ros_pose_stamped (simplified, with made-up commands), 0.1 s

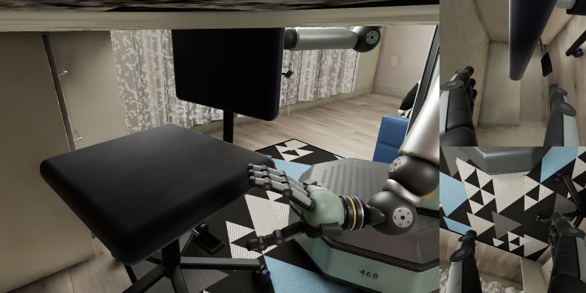R 410 5 510, 0 0 -100, 0 100 0, 126, tips 0 -75 145, 23 74 147, 0 74 147, -23 74 147. L 248 582 466, 92 39 0, -1 1 -100, 126, tips 0 76 145, 23 -74 147, 0 -74 147, -23 -74 147. Camera 129 976 767, 40 -83 -39, -90 -43 -1
right_pose: {position: {x: 0.4104, y: 0.0052, z: 0.5097}, orientation: {x: 0.000, y: -1.000, z: 0.001, w: 0.001}}
right_gripper: {position: 0.1261}
right_thumb: {thumb_x: 0.0000, thumb_y: -0.0753, thumb_z: 0.1451}
right_index: {index_x: 0.0230, index_y: 0.0736, index_z: 0.1467}
right_middle: {middle_x: 0.0000, middle_y: 0.0736, middle_z: 0.1467}
right_ring: {ring_x: -0.0230, ring_y: 0.0736, ring_z: 0.1467}
left_pose: {position: {x: 0.2481, y: 0.5824, z: 0.4663}, orientation: {x: -0.589, y: 0.394, z: -0.387, w: 0.590}}
left_gripper: {position: 0.1261}
left_thumb: {thumb_x: 0.0000, thumb_y: 0.0757, thumb_z: 0.1449}
left_index: {index_x: 0.0230, index_y: -0.0741, index_z: 0.1465}
left_middle: {middle_x: 0.0000, middle_y: -0.0741, middle_z: 0.1465}
left_ring: {ring_x: -0.0230, ring_y: -0.0741, ring_z: 0.1465}

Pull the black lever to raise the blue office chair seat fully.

right_pose: {position: {x: 0.4098, y: 0.0053, z: 0.4904}, orientation: {x: 0.000, y: -1.000, z: 0.001, w: 0.000}}
left_pose: {position: {x: 0.2485, y: 0.5827, z: 0.4470}, orientation: {x: -0.589, y: 0.394, z: -0.387, w: 0.590}}
